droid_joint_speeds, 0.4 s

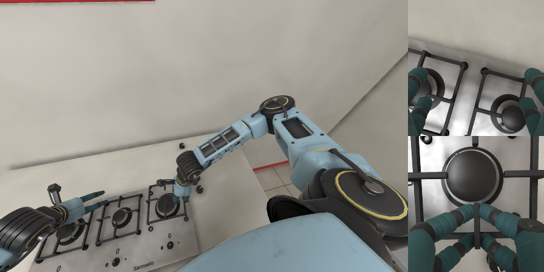R joints 80 39 -111 123 -117 56 -71, 347 -45 94, 8 27 -96, 95 -30 -1, 0, tips 19 -7 130, 19 8 131, -19 9 130, -19 -6 130. L joints 17 67 -38 127 -143 70 -37, 459 270 134, 50 0 -87, 0 -100 0, 102, tips 19 59 131, 19 -59 131, -19 -59 131, -19 59 131. Torso joints 831. Base. Camera 123 -37 670, 59 -33 -74, -48 -87 0

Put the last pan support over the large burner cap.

[-0.06, -0.10, -0.08, -0.13, -0.06, -0.09, -0.02, 0.99, 0.000, 0.000, 0.000, 0.000, -0.003, -0.003, 0.000, 0.000, 0.000, 0.000, -0.003, 0.000, -0.01, 0.00, 0.00, 0.00, -0.01, -0.01, 0.00, 0.09, 0.000, 0.000, 0.000, 0.000, 0.000, 0.000, 0.000, 0.000, 0.000, 0.000, 0.000, 0.000, 0.002, 0.000, 0.000, 0.000]
